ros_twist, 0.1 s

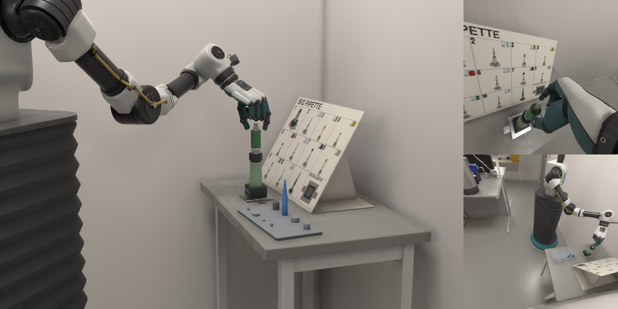R 603 -379 215, 21 -4 -98, -5 -100 3, 25, tips 15 19 124, 15 74 126, 7 43 73, -10 40 64, -22 39 58. Base. Camera -945 -1038 468, 89 42 -20, 43 -90 -1

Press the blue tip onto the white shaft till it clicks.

twist: {linear: {x: -0.100, y: -0.085, z: 0.045}, angular: {x: -0.04, y: -0.11, z: -0.09}}
gripper: {position: 0.021}
thumb: {thumb_x: 0.000, thumb_y: 0.021, thumb_z: 0.000}
index: {index_x: 0.000, index_y: -0.031, index_z: 0.000}
middle: {middle_x: 0.000, middle_y: 0.000, middle_z: 0.000}
ring: {ring_x: 0.000, ring_y: 0.000, ring_z: 0.000}
little: {little_x: 0.000, little_y: 0.000, little_z: 0.000}
cmd_vel: {linear: {x: 0.000, y: 0.000}, angular: {z: 0.00}}
